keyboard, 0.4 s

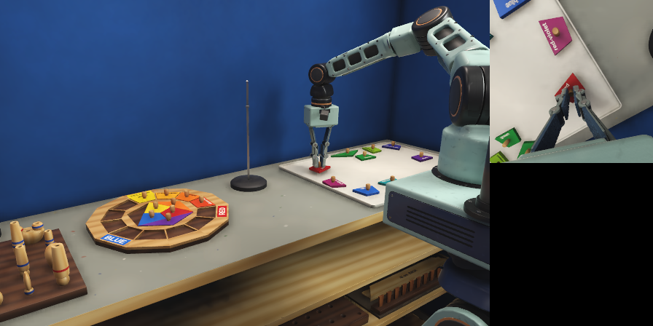R 237 404 1302, 0 100 0, -98 0 -21, 11. Base. Camera 448, 0 30 95, 100 2 0

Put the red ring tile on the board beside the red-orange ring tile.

> a22 r40 s58 q4 x11
